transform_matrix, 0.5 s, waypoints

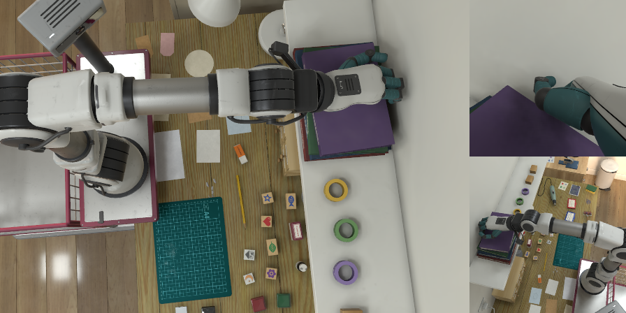R 851 -70 597, 45 3 -89, 89 6 45, 0, tips 52 88 73, 21 83 125, 4 83 125, -12 84 122. Camera 589 -298 1376, 1 16 -99, 100 -8 0
matrix: -0.070 0.889 0.452 0.851 0.998 0.062 0.033 -0.070 0.001 0.453 -0.892 0.597; gripper: 0.000; thumb: 0.052 0.088 0.073; index: 0.021 0.083 0.125; middle: 0.004 0.083 0.125; ring: -0.012 0.084 0.122

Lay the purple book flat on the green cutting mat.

matrix: -0.078 0.889 0.451 0.826 0.997 0.069 0.037 -0.072 0.002 0.453 -0.892 0.597; ring: -0.012 0.083 0.122
